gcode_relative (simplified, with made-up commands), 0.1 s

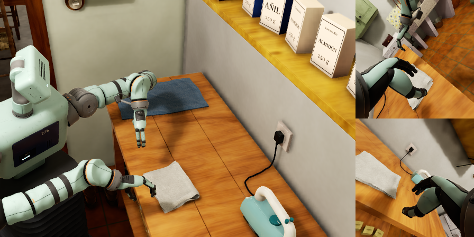R 570 102 968, 22 26 -94, 62 71 34, 46, tips 13 10 104, 18 68 106, 3 69 105. L 391 266 1003, 1 -1 -100, -80 60 -1, 46, tips 13 -10 104, 18 -69 105, 3 -69 105. Camera 1198 -520 1924, -50 63 -59, 76 64 4

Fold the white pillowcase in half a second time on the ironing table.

T1 G91 G1 X-0.1 Y0.0 Z0.0 A0.0 B0.0 C0.0 S46.5
T2 G91 G1 X-0.2 Y0.2 Z-0.3 A0.0 B0.0 C0.0 S46.0
